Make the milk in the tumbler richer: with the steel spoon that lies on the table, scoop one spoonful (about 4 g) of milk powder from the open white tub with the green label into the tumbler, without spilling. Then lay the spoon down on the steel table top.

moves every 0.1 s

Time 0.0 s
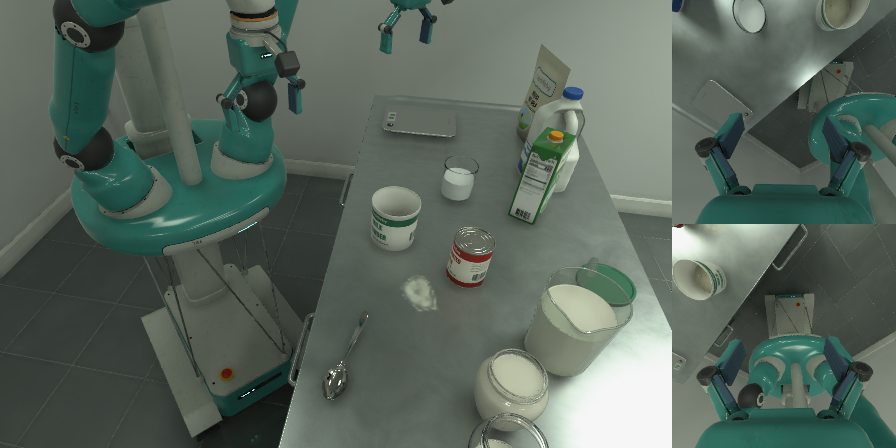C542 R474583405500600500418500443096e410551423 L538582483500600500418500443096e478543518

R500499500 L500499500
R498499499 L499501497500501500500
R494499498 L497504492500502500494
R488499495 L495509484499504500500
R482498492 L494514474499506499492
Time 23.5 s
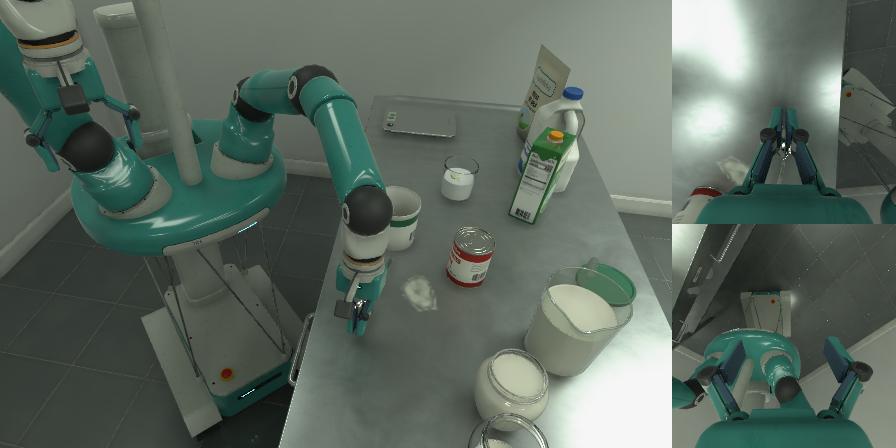C542 R419583379500600500418500443096e364542421 L512659364497599487407502535003e492586438

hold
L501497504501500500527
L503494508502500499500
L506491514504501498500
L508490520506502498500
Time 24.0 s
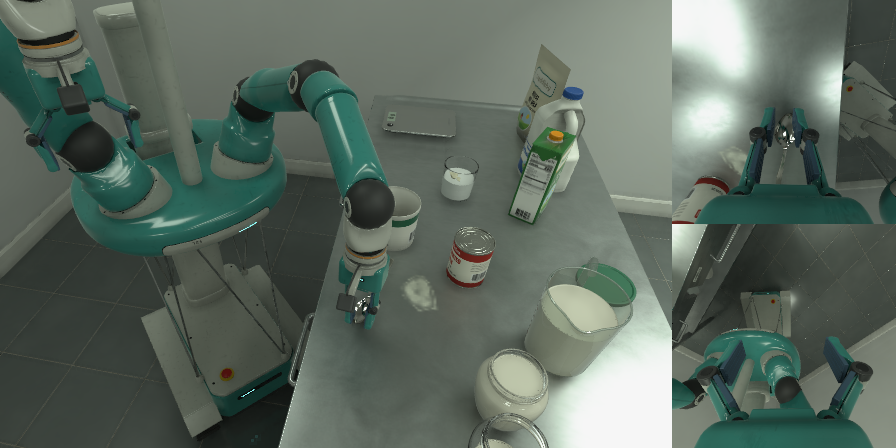C542 R419583379500600500418500443096e364542421 L514656368498600491407502537029e492584440

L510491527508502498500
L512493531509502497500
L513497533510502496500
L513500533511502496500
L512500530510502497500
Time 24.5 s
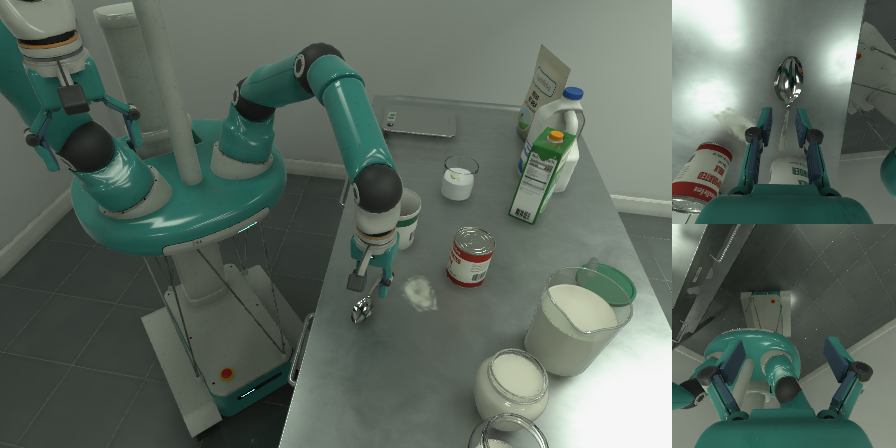C542 R419583379500600500418500443096e364542421 L520655384504600508408500540030e495579445

L510500526508501497500
L507500518506501497500
L504499511504501498500
L501499506
L500499502
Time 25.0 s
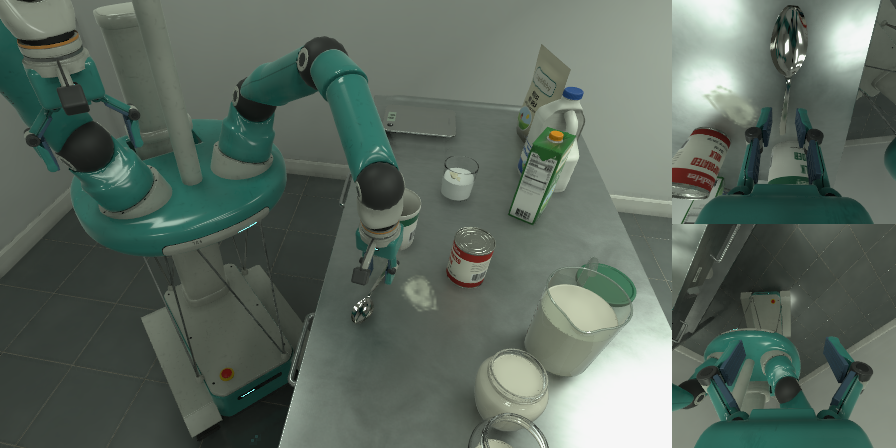C542 R419583379500600500418500443096e364542421 L523655391507598516409500541030e496577447

hold
hold
L500499500500500500497
L499501500
L499503501
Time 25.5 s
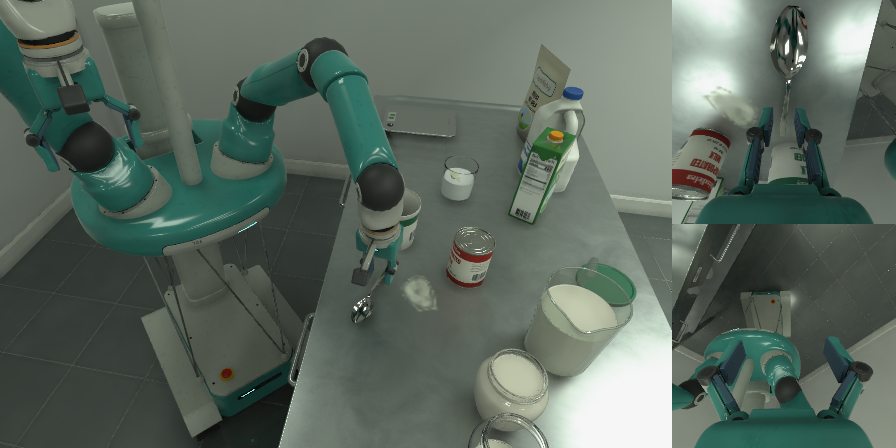C542 R419583379500600500418500443096e364542421 L523656391507598516409500541028e496577447

L499504501
L499504501
L499504501
L499504501500500500497
L499503500
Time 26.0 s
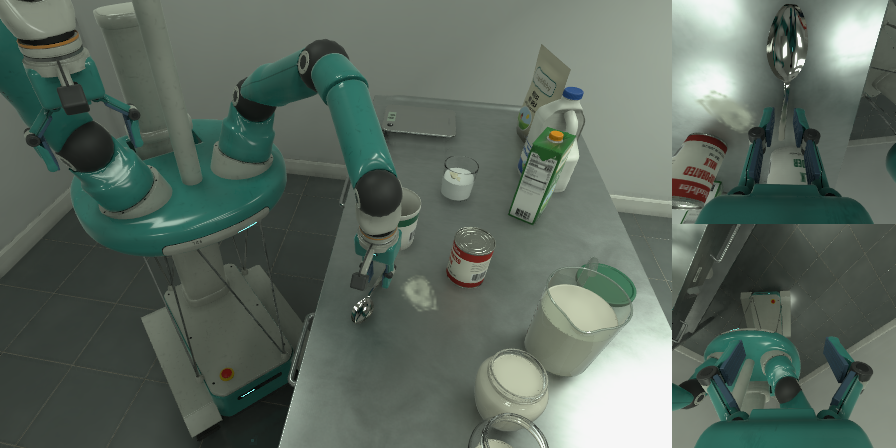C542 R419583379500600500418500443096e364542421 L523659392507598516409500541024e496578447

L500503500
L500504500
L500504501
L500504501
L500503501
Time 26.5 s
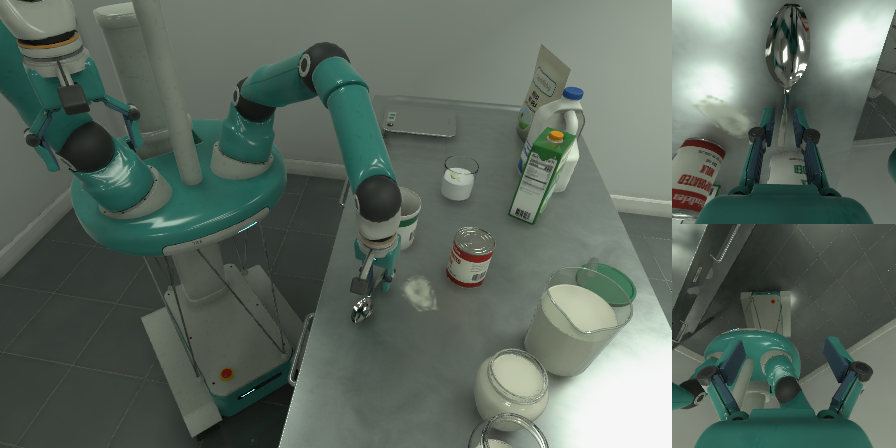C542 R419583379500600500418500443096e364542421 L523662392507598516409500541024e497579446

L499504500
L499504500
L500504501
L500504501
L500499500
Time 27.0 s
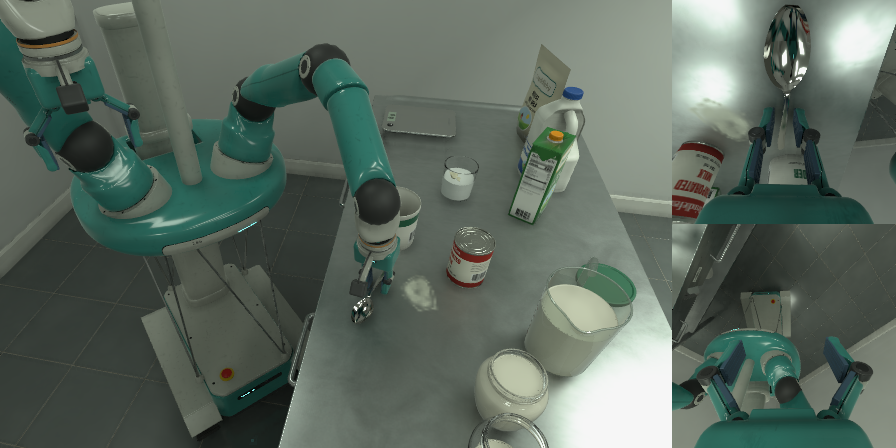C542 R419583379500600500418500443096e364542421 L523663391507599515409500541024e497580446

L500499501
hold
hold
hold
hold
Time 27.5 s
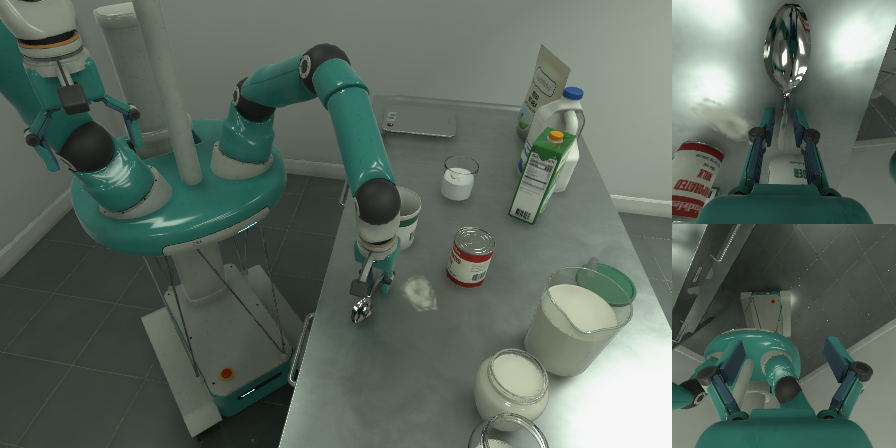C542 R419583379500600500418500443096e364542421 L523663392507598516409500541024e497580446

L500499500500500500476
hold
L500499501500501500500
hold
L500499500500500500500
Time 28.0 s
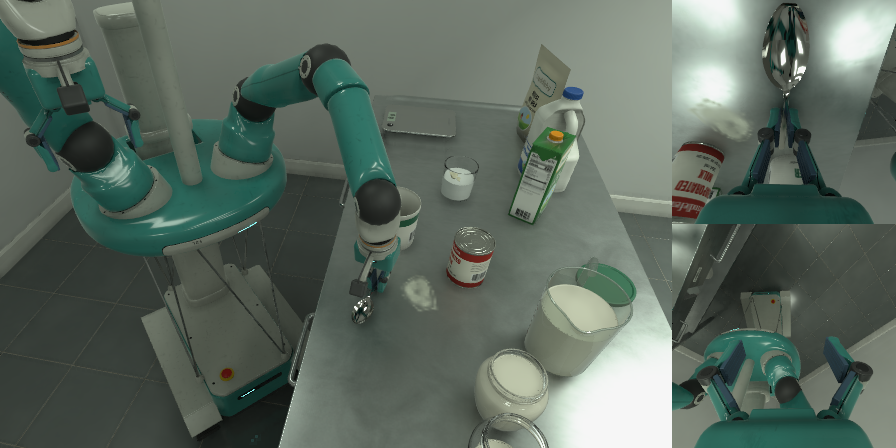C542 R419583379500600500418500443096e364542421 L523663392507598516409500542007e497580446

hold
hold
hold
L499495500
L499491498
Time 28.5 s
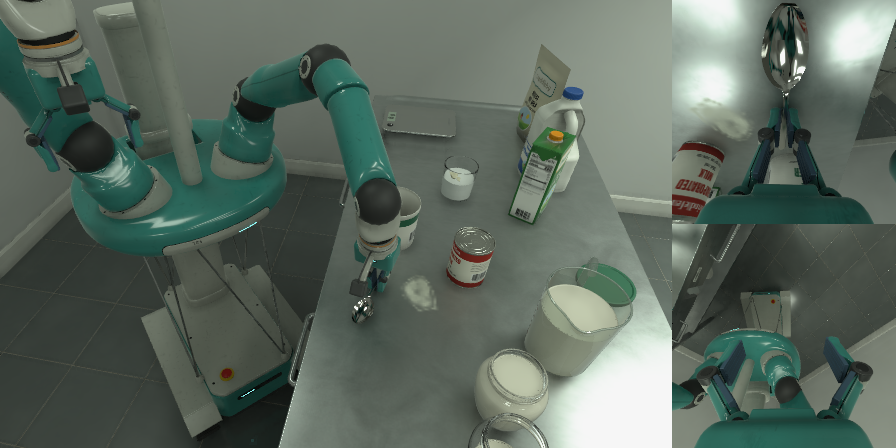C542 R419583379500600500418500443096e364542421 L523662391507598516409500542007e497580446

L497487493
L495486488
L492488482
L491492478
L491500478
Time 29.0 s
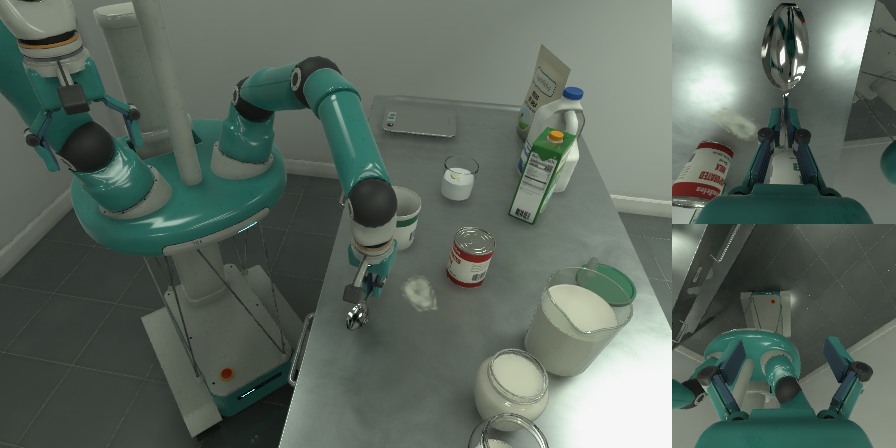C542 R419583379500600500418500443096e364542421 L520657384507598516409500542007e493584441

L492506481
L494510488
L497510493
L499507497
L500504500
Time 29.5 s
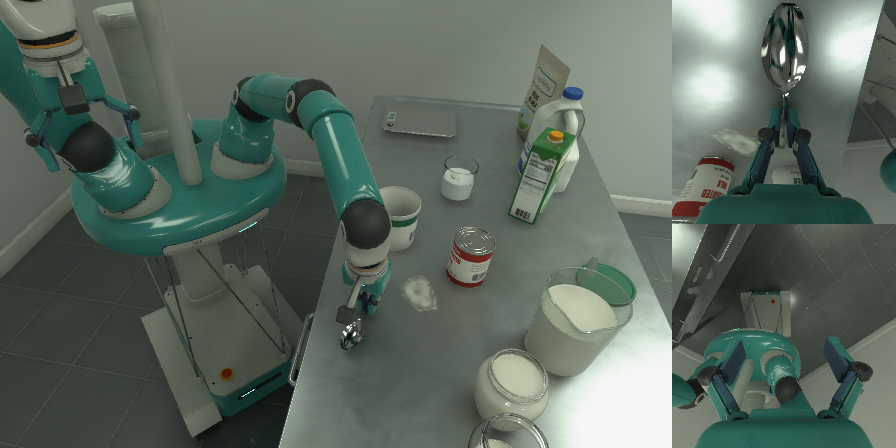C542 R419583379500600500418500443096e364542421 L517662378507598516409500542007e491591435

hold
hold
hold
L499499500500500500521
hold
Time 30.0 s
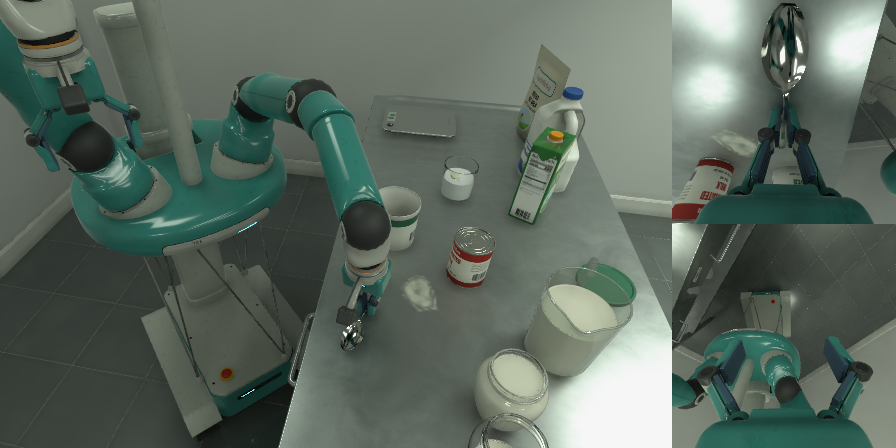C542 R419583379500600500418500443096e364542421 L517663378507598516409500542007e491592435

hold
hold
hold
hold
L500495501
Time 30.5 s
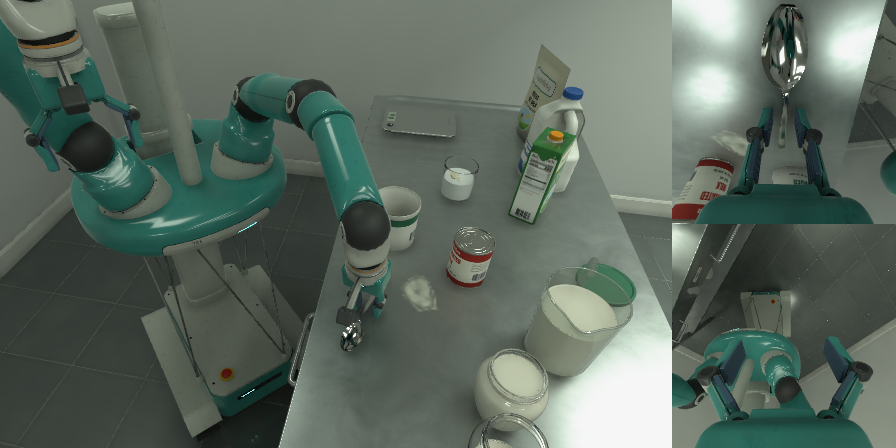C542 R419583379500600500418500443096e364542421 L517663378507598516409500542029e491592435

L500489501
L499482501500500500503
L498474503
L496467508500500500510
L493464514
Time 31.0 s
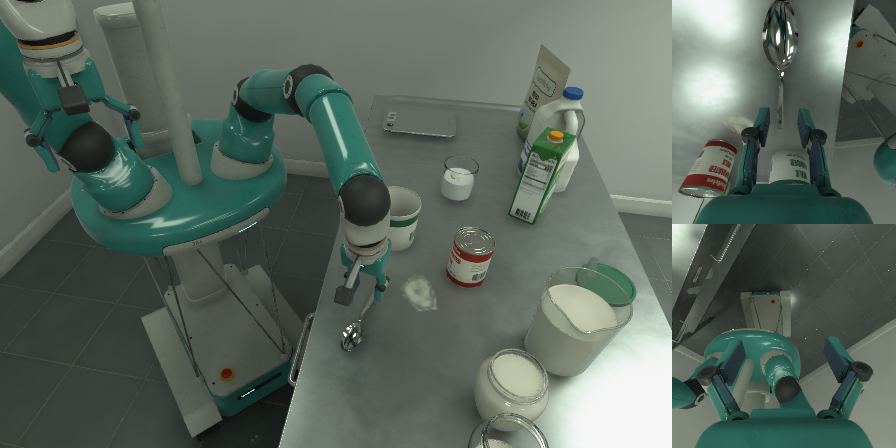C542 R419583379500600500418500443096e364542421 L516650380507598516409500542038e490586438

L491462518500500500510
L490461519
L490465517500500500506
L493473514
L496483509
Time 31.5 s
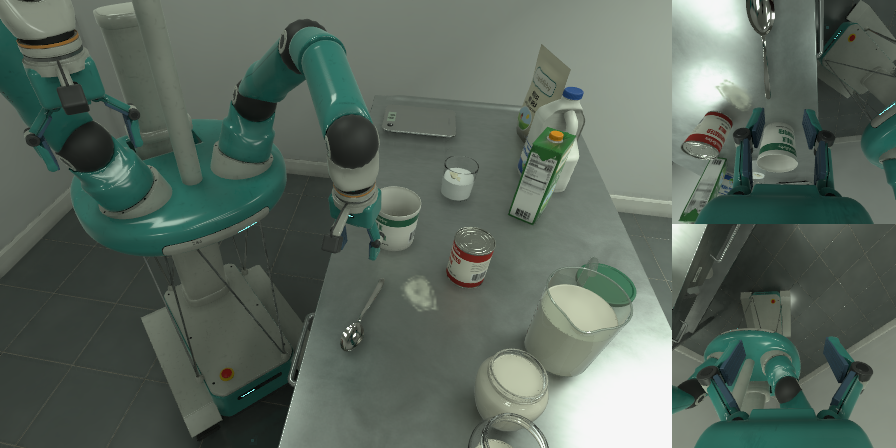C542 R419583379500600500418500443096e364542421 L512633388508599515409500542050e488570448

L498492504
hold
hold
hold
hold
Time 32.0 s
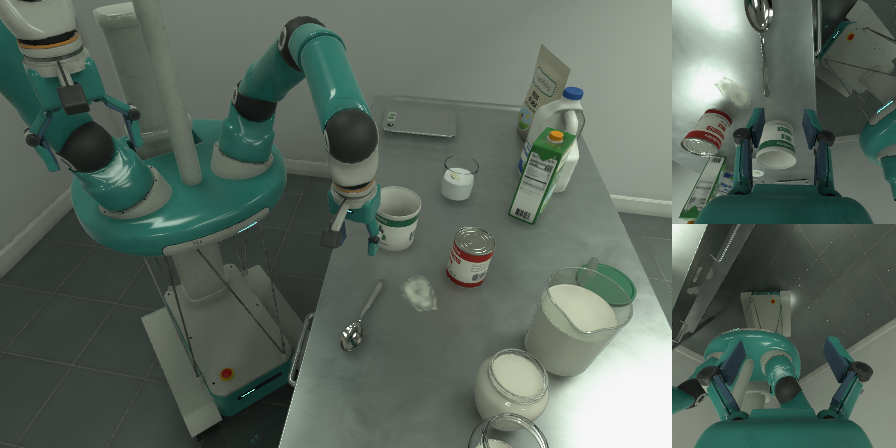C542 R419583379500600500418500443096e364542421 L512633389507599516409500542050e488569449

hold
hold
hold
hold
hold
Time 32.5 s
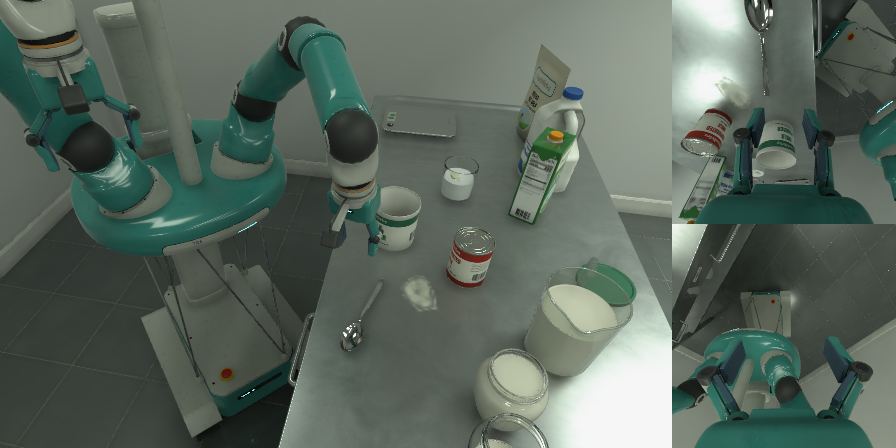C542 R419583379500600500418500443096e364542421 L512633389507598516409500542050e488569449

hold
hold
hold
hold
hold
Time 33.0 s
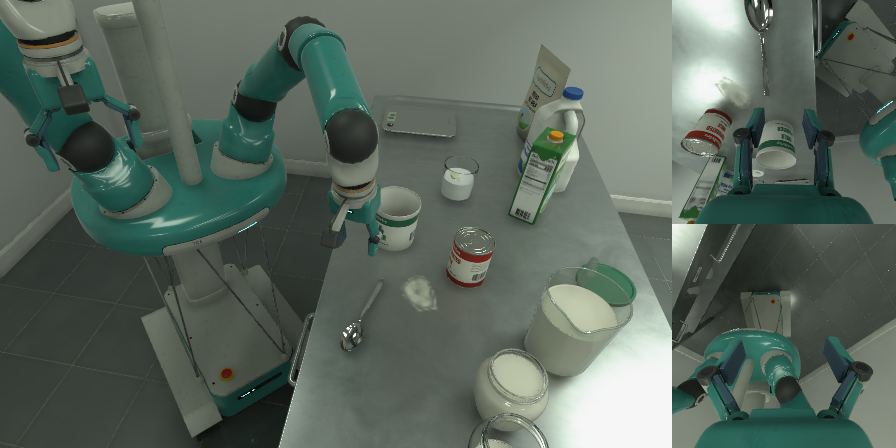C542 R419583379500600500418500443096e364542421 L512633389507598516409500542050e488569449

done
